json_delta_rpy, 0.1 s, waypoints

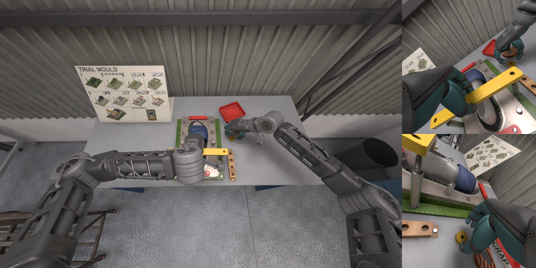R 532 -170 39, -1 0 -100, 49 87 0, 44, tips 15 17 125, 24 76 125, 6 76 126, -10 40 66. L 408 13 151, 0 -1 -100, -100 -1 0, 22, tips 15 -28 124, 25 -65 126, 6 -65 125, -10 -42 56. Base. Head 0 63. Camera 223 0 672, 45 0 -89, 0 -100 0

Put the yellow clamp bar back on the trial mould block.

{"right": {"position": {"x": 0.3, "y": 0.2, "z": 1.0}, "thumb": {"thumb_x": 0.1, "thumb_y": -0.3, "thumb_z": 0.0}, "index": {"index_x": -0.1, "index_y": 0.0, "index_z": 0.8}, "middle": {"middle_x": 0.0, "middle_y": 0.2, "middle_z": 0.1}, "ring": {"ring_x": 0.0, "ring_y": 0.0, "ring_z": -0.5}}, "left": {"position": {"x": 4.0, "y": 0.9, "z": -6.0}, "rotation": {"roll": -0.2, "pitch": 0.2, "yaw": 0.7}, "grip": 0.08, "thumb": {"thumb_x": 3.0, "thumb_y": -27.4, "thumb_z": -10.0}, "index": {"index_x": -3.0, "index_y": 15.2, "index_z": -5.0}, "middle": {"middle_x": -0.9, "middle_y": 13.3, "middle_z": -5.7}, "ring": {"ring_x": 0.0, "ring_y": -0.8, "ring_z": -0.8}}, "base": {"forward": 0.0, "left": 0.2, "turn_left": 0.0}, "head": {"pan": -0.9, "tilt": -0.2}}
